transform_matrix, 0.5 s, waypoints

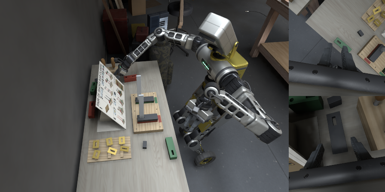R 634 -402 56, 63 -11 -77, -17 -98 0, 66. L 385 358 330, 40 14 -91, 34 -94 0, 24. Base. Camera 726 796 1102, -18 -65 -74, -96 28 -1
right matrix: 0.757 -0.173 0.630 0.634 -0.130 -0.985 -0.114 -0.402 0.641 0.004 -0.768 0.056; gripper: 0.066
left matrix: 0.852 0.339 0.398 0.385 0.308 -0.941 0.141 0.358 0.423 0.002 -0.906 0.330; gripper: 0.024
base: 0.000 0.000 0.000

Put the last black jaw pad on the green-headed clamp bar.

right matrix: 0.754 -0.174 0.633 0.633 -0.136 -0.985 -0.108 -0.402 0.642 -0.005 -0.766 0.016
left matrix: 0.852 0.339 0.398 0.385 0.308 -0.941 0.141 0.358 0.422 0.002 -0.906 0.330
